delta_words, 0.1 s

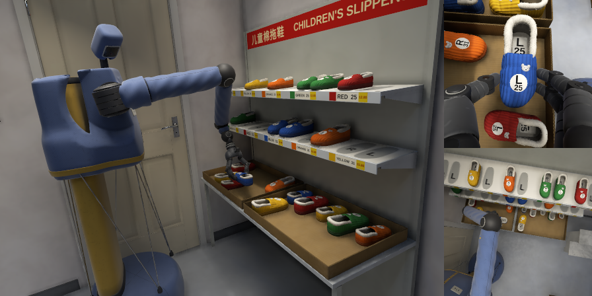R 56 602 1589, 22 85 -49, -91 0 -42, 63, tips 0 -43 176, 15 42 178, -15 42 178. Base. Camera 729, -2 26 97, 100 9 0

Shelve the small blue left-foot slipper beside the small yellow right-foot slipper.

R up 4 away 2 ccw 1 close 15t500518496i500486497m500486497 B500500500
